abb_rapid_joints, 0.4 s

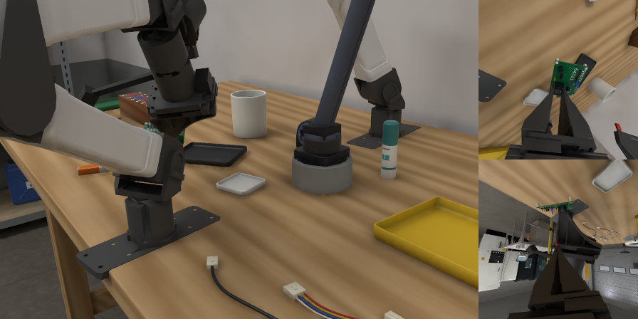R joints 64 24 66 60 50 -65, 197 156 193, -41 62 -67, -70 -69 -21, 0. L joints 66 -59 146 60 94 -73, 173 182 101, 28 -45 -85, 59 -61 52, 14. Camera -465 604 319, 70 -63 -34, -68 -73 -5
T_ROB_R: MoveAbsJ [63.9,24.1,66.5,60.4,50.5,-65.2], vmax, fine, tool0;
T_ROB_R: g_MoveTo 0.2;
T_ROB_L: MoveAbsJ [66.2,-58.5,146.4,60.2,94.5,-72.9], vmax, fine, tool0;
T_ROB_L: g_MoveTo 14.5;

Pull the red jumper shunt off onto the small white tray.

T_ROB_R: MoveAbsJ [69.4,10.5,90.8,49.6,61.7,-50.6], vmax, fine, tool0;
T_ROB_R: g_MoveTo 0.0;
T_ROB_L: MoveAbsJ [48.3,-58.8,142.1,64.0,94.9,-72.2], vmax, fine, tool0;
T_ROB_L: g_MoveTo 4.5;
